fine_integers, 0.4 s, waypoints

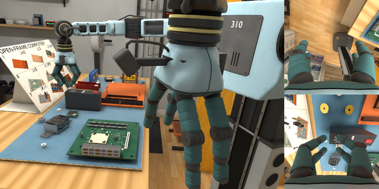R 544 -424 129, 0 3 -100, -95 32 1, 24, tips 19 -20 131, 19 20 131, -19 20 131, -19 -20 131. L 395 248 243, 0 0 -100, 0 -100 0, 112, tips 19 66 131, 19 -66 131, -19 -66 131, -19 66 131. Base. Camera 529 447 396, -34 -87 -35, -94 34 6
54356,-42380,12860,-18209,25394,340,2393,1863,-1970,13119,1857,2044,13097,-1857,1968,13106,-1857,-2034,13061,39471,24804,24307,-31404,-5,31,11170,1857,6610,13104,1857,-6608,13104,-1857,-6608,13104,-1857,6614,13101,0,0,0

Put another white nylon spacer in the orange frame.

58811,-36910,7456,-20734,23563,15,2353,1863,-1964,13121,1857,2053,13091,-1857,1937,13126,-1857,-2042,13056,39474,24894,24284,-31424,-9,48,11170,1857,6610,13104,1857,-6608,13104,-1857,-6608,13104,-1857,6614,13101,-3,-2,-2
